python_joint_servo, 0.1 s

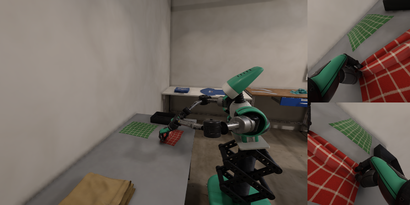R joints 96 42 -93 107 43 -77 84, 584 -111 19, 5 0 -100, 98 -18 5, 0, tips 16 47 122, 27 55 126, 4 53 125, -12 49 122, -27 50 109. L joints 109 39 -108 94 59 -50 59, 640 112 21, 5 0 -100, -98 20 -5, 0, tips 17 -49 121, 29 -55 126, 3 -52 125, -12 -47 122, -28 -50 109. Torso joints 165. Base. Camera 447 1224 681, 23 -93 -29, -97 -24 -1
right.servo_j([1.682, 0.726, -1.621, 1.874, 0.757, -1.345, 1.460])
right.gripper.move(0.000)
right.move_thumb(0.016, 0.047, 0.122)
right.move_index(0.027, 0.055, 0.126)
right.move_middle(0.004, 0.053, 0.125)
right.move_ring(-0.012, 0.049, 0.122)
right.move_little(-0.027, 0.050, 0.109)
left.servo_j([1.899, 0.689, -1.878, 1.644, 1.021, -0.873, 1.026])
left.gripper.move(0.000)
left.move_thumb(0.017, -0.049, 0.121)
left.move_index(0.029, -0.055, 0.126)
left.move_middle(0.003, -0.052, 0.125)
left.move_ring(-0.012, -0.047, 0.122)
left.move_little(-0.028, -0.050, 0.109)
torso.move(0.165)
base.move(0.000, 0.000, 0.000)

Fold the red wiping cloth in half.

right.servo_j([1.681, 0.728, -1.621, 1.881, 0.755, -1.349, 1.464])
right.move_thumb(0.016, 0.053, 0.120)
right.move_index(0.021, 0.046, 0.123)
right.move_middle(0.004, 0.051, 0.124)
right.move_ring(-0.013, 0.053, 0.122)
right.move_little(-0.028, 0.055, 0.109)
left.servo_j([1.900, 0.694, -1.878, 1.652, 1.018, -0.876, 1.030])
left.move_thumb(0.016, -0.054, 0.119)
left.move_index(0.021, -0.046, 0.122)
left.move_middle(0.004, -0.050, 0.124)
left.move_ring(-0.012, -0.052, 0.122)
left.move_little(-0.028, -0.054, 0.109)
